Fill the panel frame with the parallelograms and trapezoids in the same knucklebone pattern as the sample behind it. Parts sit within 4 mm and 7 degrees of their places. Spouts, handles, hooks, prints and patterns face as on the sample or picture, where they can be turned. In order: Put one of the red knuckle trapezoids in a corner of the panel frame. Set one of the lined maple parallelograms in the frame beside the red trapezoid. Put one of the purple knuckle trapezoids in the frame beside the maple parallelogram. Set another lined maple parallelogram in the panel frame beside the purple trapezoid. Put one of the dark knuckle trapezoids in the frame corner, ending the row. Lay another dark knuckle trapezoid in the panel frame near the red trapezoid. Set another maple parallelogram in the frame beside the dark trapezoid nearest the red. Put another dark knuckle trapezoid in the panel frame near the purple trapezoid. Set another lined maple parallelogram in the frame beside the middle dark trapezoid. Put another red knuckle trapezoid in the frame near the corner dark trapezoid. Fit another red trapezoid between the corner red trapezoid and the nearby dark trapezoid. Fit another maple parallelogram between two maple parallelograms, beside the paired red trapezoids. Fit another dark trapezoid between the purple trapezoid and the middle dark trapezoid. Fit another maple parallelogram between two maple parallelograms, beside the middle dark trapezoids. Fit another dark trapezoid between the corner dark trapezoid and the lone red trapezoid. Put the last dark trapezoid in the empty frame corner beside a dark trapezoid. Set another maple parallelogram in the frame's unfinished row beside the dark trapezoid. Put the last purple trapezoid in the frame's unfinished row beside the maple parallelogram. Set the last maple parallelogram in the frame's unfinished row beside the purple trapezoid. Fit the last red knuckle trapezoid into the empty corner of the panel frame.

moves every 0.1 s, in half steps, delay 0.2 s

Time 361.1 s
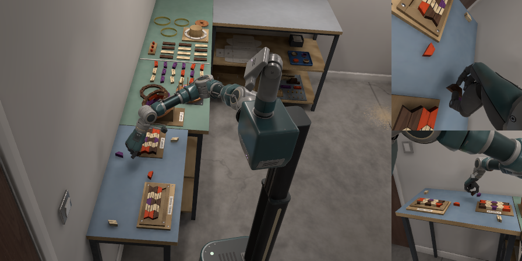C542 R448841579486596524459517410007t518531607i518561608m507544563r490541557l478542552e528773635

R545500394496542500500
R545498394498542500500
R545500394498540500500
R545500394498540502500
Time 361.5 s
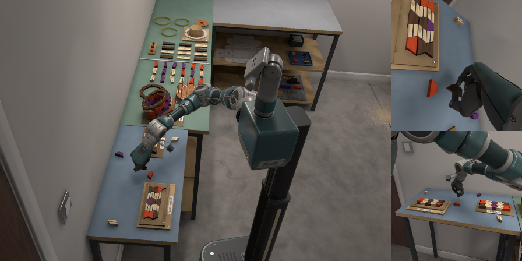C542 R457841558493597525436515425007t518531607i518561608m507545562r490542556l478542551e527783628

R547502394498542502500
R547500394498542502500
R547500394498540500500
R545500394498540500500
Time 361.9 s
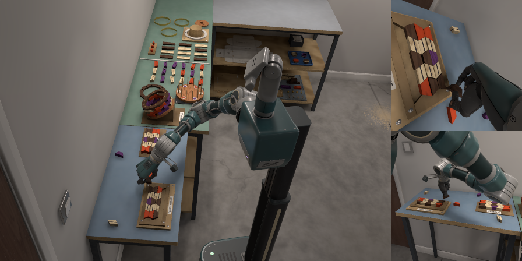C542 R466841537500597524417513446007t518531607i518561608m507545562r490542556l478542551e524798612

R545504396498540502500e495544384
R545506400500540502500e499536384
R541512410500538502500e507528390
R536514420500536502500e515522402
